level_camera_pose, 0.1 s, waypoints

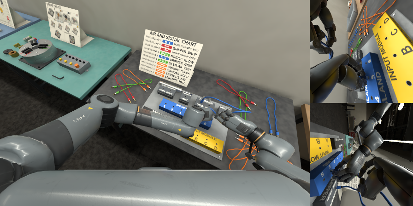R 327 529 273, -3 52 85, -89 -40 21, 0, tips 19 42 106, 25 64 117, 6 45 64, -14 43 56. L 256 628 320, -4 85 53, -100 -3 -3, 6, tips 18 -36 124, 25 -60 124, 6 -57 124, -15 -74 121. Base. Head 0 57. Camera 713, 0 84 54, 100 0 0
R582632318497552585411460521000t500500500i500500500m500500500r500500500 L564657330496585553400497497006t500500500i500500500m500500500r500500500 B500500500 E500500

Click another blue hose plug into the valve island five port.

R583634317497554584410462521000t500500499i498479487r500499501 L562659333493587548400495493000t502482494i500505499m500513493 B500500499
